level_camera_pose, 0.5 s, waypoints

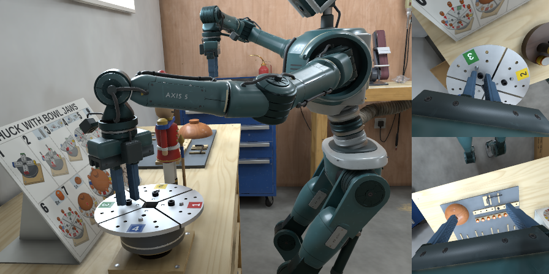R 22 120 1298, 0 100 0, -13 0 -99, 110. L -166 276 620, 0 100 0, 71 0 70, 18. Base. Camera 403, -1 26 97, 100 6 0
R506530574500600500487500401110 L459569405500600500571500570018 B500500500

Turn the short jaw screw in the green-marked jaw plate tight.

L458569405500600500551500586018
